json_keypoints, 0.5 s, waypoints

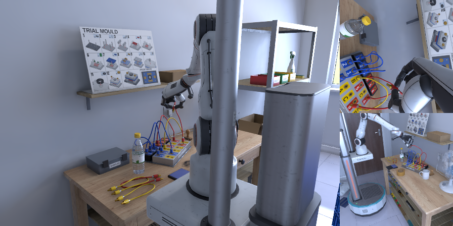R 610 -430 305, 31 -51 -80, 86 52 0, 0, tips 27 51 155, 28 80 156, 9 64 88, -15 62 78, -32 59 72. Base. Camera -335 634 641, 66 -71 -25, -74 -68 0
{"arm": {"points": [572.1, -368.8, 401.2, 601.0, -435.2, 305.0, 618.1, -424.9, 305.0], "thumb": [26.8, 50.9, 154.9], "index": [27.6, 79.7, 156.2], "middle": [9.2, 64.2, 88.4], "ring": [-14.8, 61.8, 78.5], "little": [-31.7, 59.4, 71.6]}, "base": [0.0, 0.0, 0.000]}

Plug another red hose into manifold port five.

{"arm": {"points": [572.2, -368.6, 401.3, 601.2, -435.0, 305.2, 618.3, -424.7, 305.2], "thumb": [27.7, 63.9, 148.1], "index": [29.1, 65.8, 148.3], "middle": [9.2, 64.1, 88.6], "ring": [-14.3, 62.3, 77.7], "little": [-30.9, 59.3, 71.9]}}
